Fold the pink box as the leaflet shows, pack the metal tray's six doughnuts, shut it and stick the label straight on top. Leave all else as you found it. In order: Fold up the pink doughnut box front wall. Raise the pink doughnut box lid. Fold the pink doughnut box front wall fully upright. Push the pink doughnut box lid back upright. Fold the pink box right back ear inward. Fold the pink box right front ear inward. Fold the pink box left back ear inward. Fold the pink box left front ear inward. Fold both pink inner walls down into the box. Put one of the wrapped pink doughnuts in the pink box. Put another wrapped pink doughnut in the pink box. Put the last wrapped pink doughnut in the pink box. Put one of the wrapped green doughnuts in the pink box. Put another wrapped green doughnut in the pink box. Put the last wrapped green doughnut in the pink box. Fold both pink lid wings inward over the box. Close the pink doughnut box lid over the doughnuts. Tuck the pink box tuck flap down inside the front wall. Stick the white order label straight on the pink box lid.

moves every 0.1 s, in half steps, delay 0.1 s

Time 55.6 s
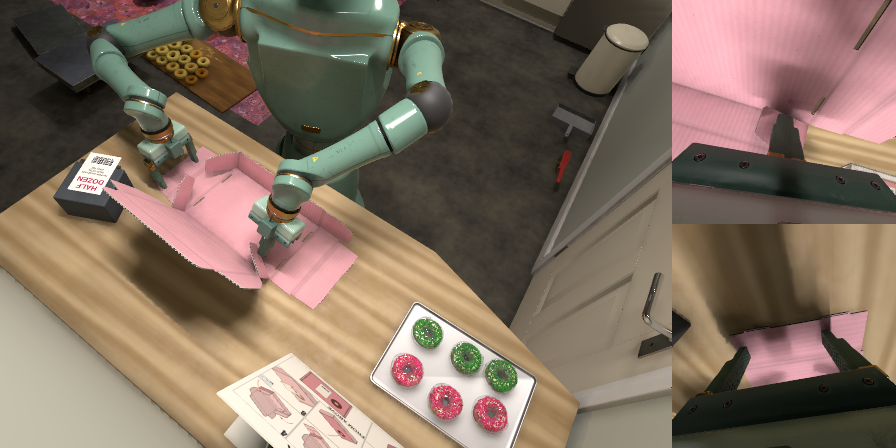C558 R416717414511599492557501582100e369672477 L476711353468591473579510440000e554630392

hold
hold
L526500499
L555500497
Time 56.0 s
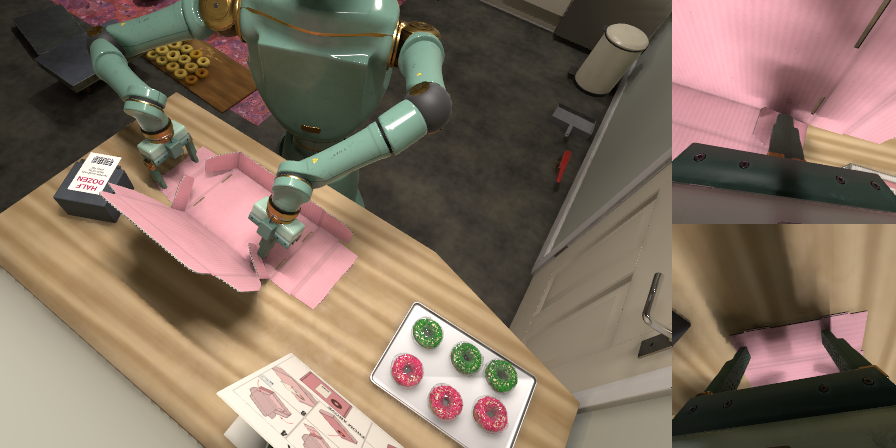C558 R416717414511599492557501582100e369672477 L477711353468591473579510440000e557630392

L573500493
L579500490
L590496489502500496500
L595490493509500491500e579502512
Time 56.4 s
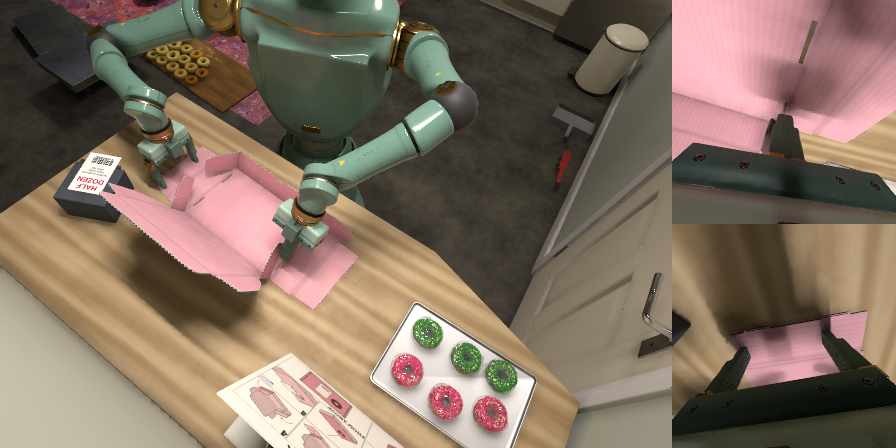C558 R416717414511599492557501582100e369672477 L491711352468591472579510440000e568629393

L590476523523498474500e545486512
L581462558536496457500e505456515
L569460579536498459500e500458516
L564468585529500469500e519472516
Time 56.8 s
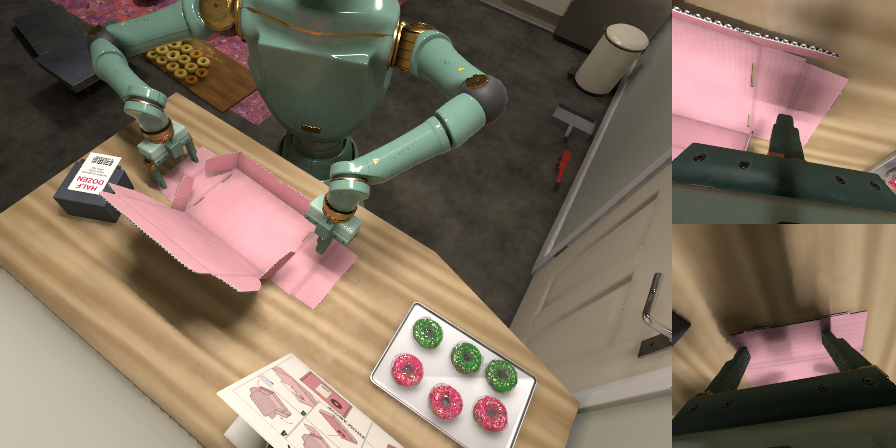C558 R416717414511599492557501582100e369672477 L512705357485598486581504442000e579625396

L560488584518500482500
L547506579
L519538552
L490560515
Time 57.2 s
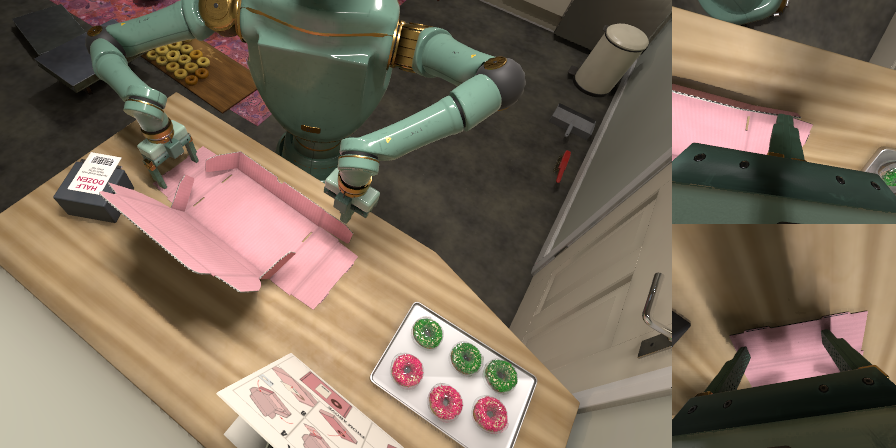C558 R416717414511599492557501582100e369672477 L525702376499600499582500443000e587620400

L468546481
L454518457
L446504453
L442502458
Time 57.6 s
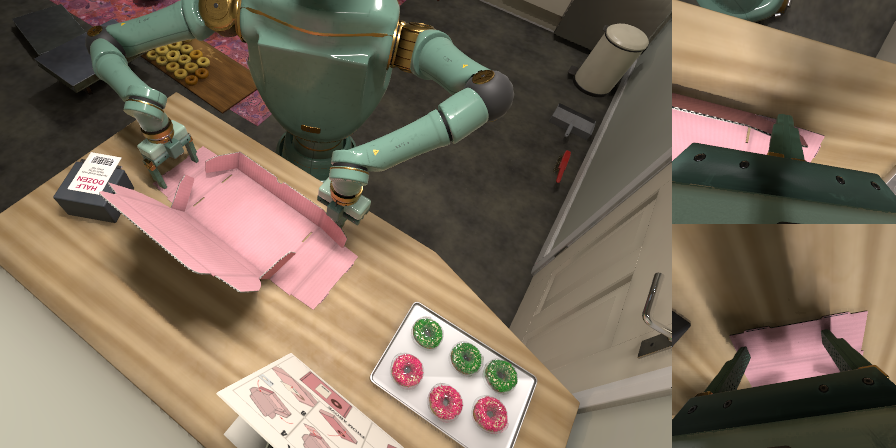C558 R416717414511599492557501582100e369672477 L519711373500600500582500443000e580625396

L434500475
L430500493
L431500511
L437500526
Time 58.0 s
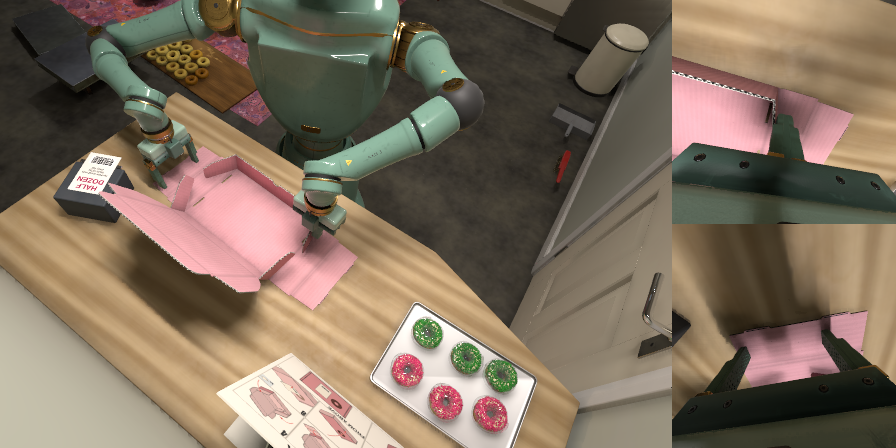C558 R416717414511599492558501582100e369672477 L505711368500600500582500443000e567628393

L448500537
L464500537e471486505
L494500503
L524500462
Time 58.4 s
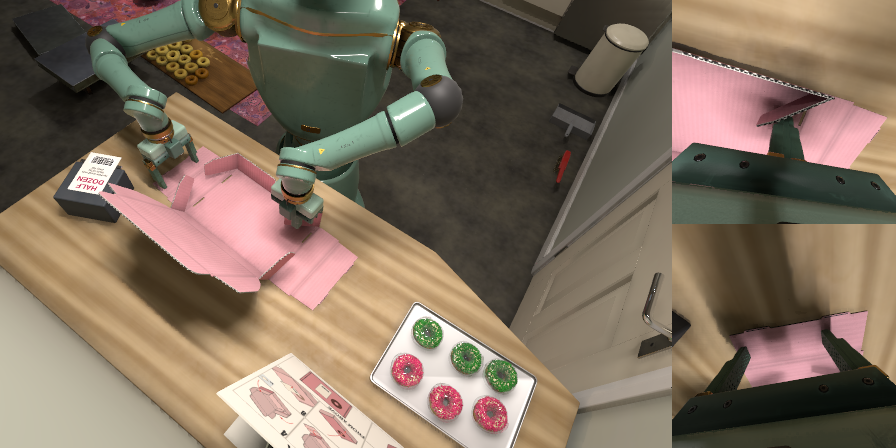C558 R416717414511599491558501582100e369672477 L494711375500600500582500443000e558626393

L546498436
L557496431
L556496437
R502514500 L547496448
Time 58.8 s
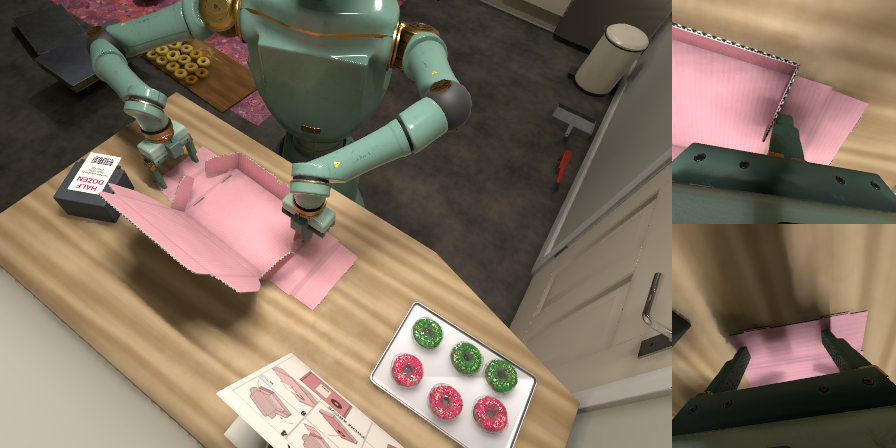C558 R416717414511599492558501582100e369672477 L503710364500600500582500443000e564629392

R502490500 L529498467
R502462500 L514498481
R500444500500506498500 L513494485
R498446504502516500500 L515494485
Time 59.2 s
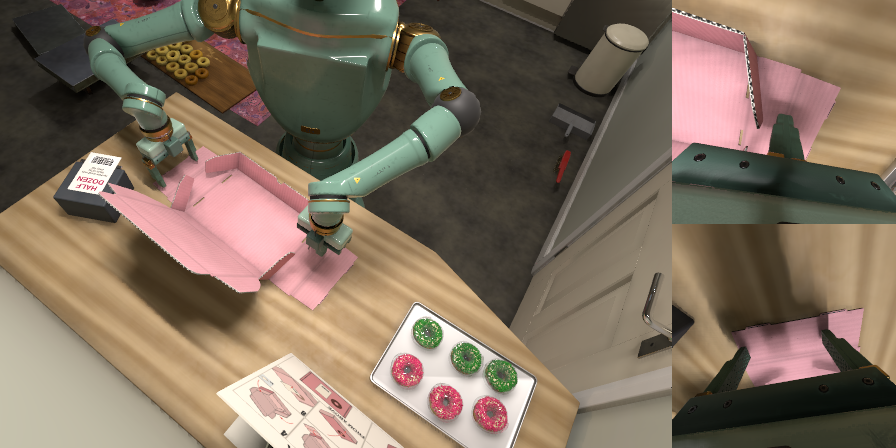C558 R416713414511599492557500582100e369671476 L510710355500600500582500443000e569631392

R491464505504534500500 L518496480
R487480507506552501500 L518498476
R487490511506558501500 L521496474
R485494513506558503460 L525496470
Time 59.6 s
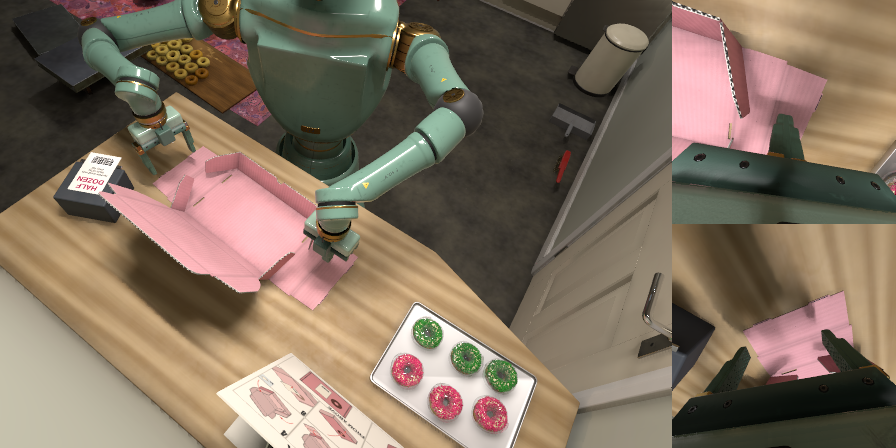C558 R415705415509599492576498565100e368665476 L514709351500600500582500443000e570632392

R483498510506558503460 L529498469
R483502510506560501460 L529502467e508522497
R483504512506562501460 L525506468
R483506514508562501460 L523510474
